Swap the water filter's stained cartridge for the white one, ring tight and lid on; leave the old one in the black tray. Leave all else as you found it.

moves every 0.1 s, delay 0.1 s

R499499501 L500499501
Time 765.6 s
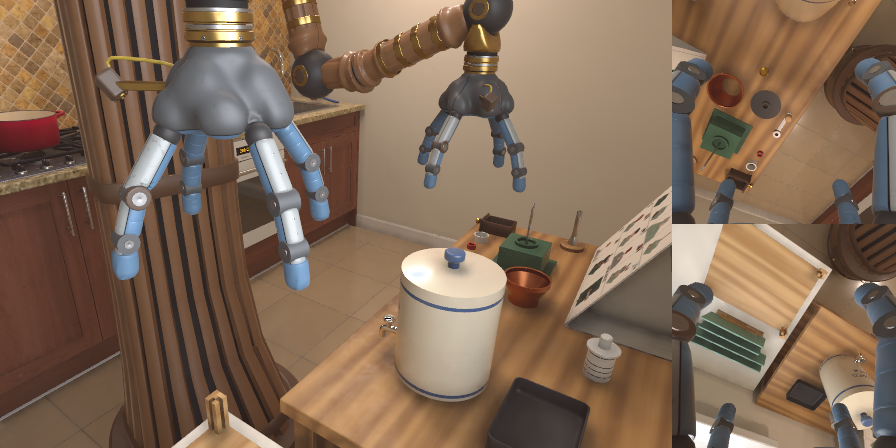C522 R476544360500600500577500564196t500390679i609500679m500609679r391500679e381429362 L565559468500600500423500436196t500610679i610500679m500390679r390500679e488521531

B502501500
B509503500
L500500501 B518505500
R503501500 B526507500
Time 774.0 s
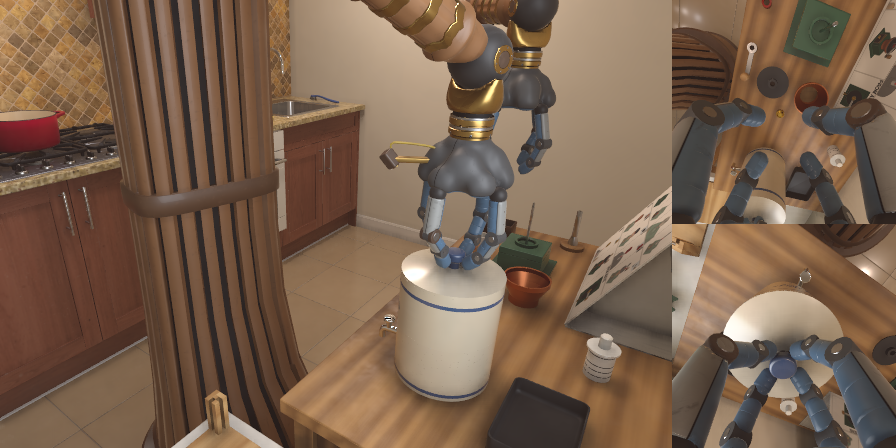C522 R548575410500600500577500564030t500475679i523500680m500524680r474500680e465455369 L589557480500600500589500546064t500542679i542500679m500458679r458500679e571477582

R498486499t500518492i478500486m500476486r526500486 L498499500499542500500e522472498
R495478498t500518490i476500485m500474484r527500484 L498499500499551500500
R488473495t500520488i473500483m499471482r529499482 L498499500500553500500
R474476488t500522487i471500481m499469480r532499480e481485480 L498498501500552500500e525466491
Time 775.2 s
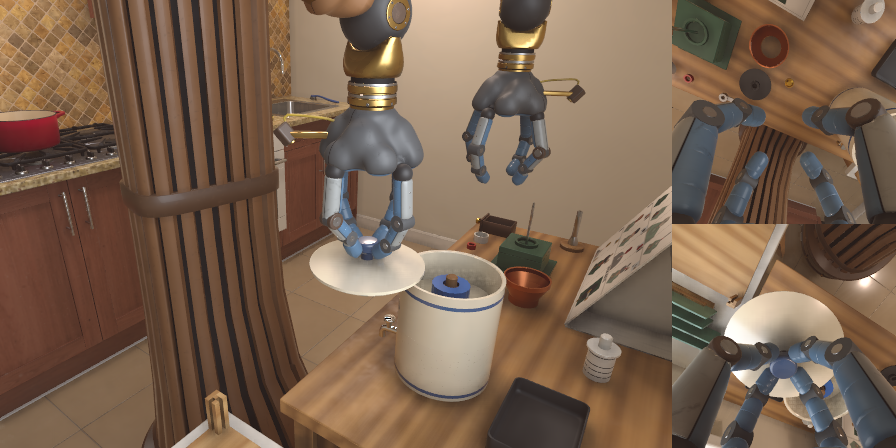C522 R508563391500600500577500564024t500479678i521500678m501523678r477501679e427441346 L576557457500600501556501417064t500542679i542500679m500458679r458500679e595457554

R454498479e460489489 L474498457499511500500
R455498480i472500482m498469480e461489491 L473499458499510500500
R458498481e462489493 L473499458499510500500
R463498483e469491496 L475499457499511500500
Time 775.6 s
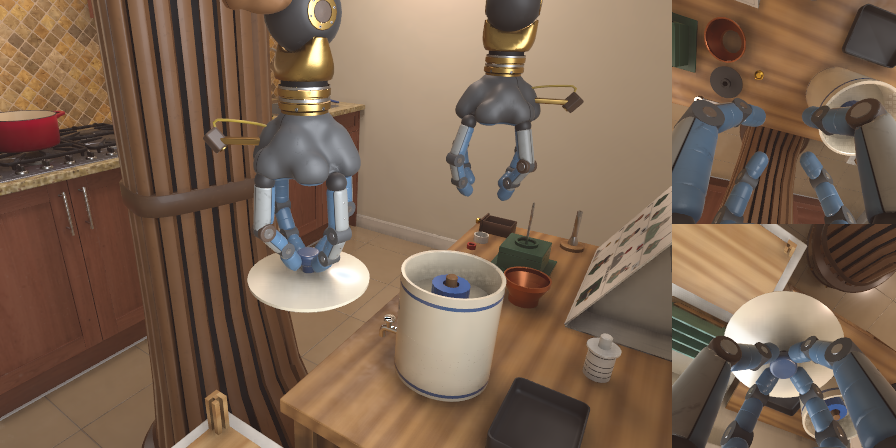C522 R490563383500600500577500564024t500479678i521500678m501523678r477501679e413438343 L565557440500600501543501410064t500542679i542500679m500458679r458500679e597460538

R470499486e476491497 L475500457499511500500
R479499490 L475503458499511500500
R486498494 L476506459499511500500
R493498498 L479514464499510500500
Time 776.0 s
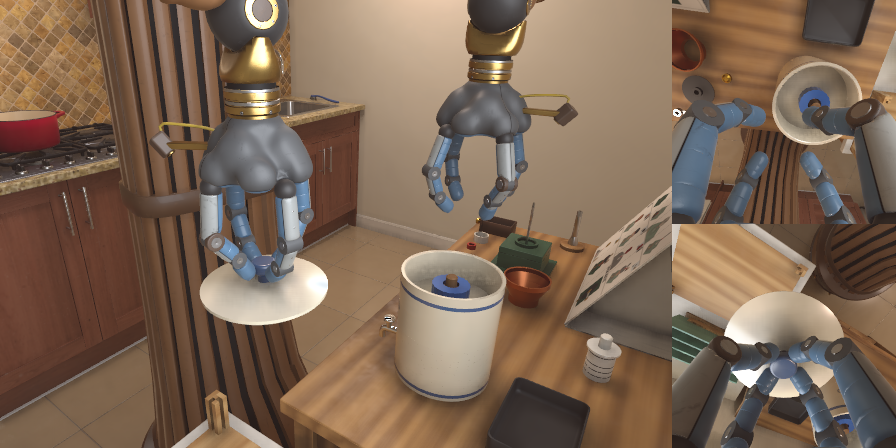C522 R478563377500600500577500564024t500479678i521500678m501523678r477501679e400434342 L554558420499600501527501404064t500542679i542500679m500458679r458500679e595462516

L483523472499510499500
L490528486499511499500
Rt500522487i473501483m497469481 L497528497499511500500
L501522503499510500500
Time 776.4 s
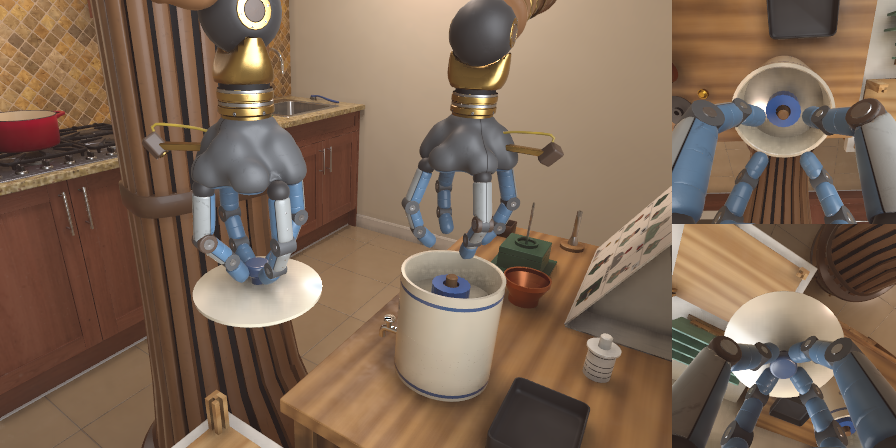C522 R477563377500600500577500564024t500479678i521500678m501523678r477501679e399433342 L548569409500600501510501401064t500542679i542500679m500458679r458500679e590466500

L500515504499510500500
L500507502
R499499501 L500502501499502500500
R499499501
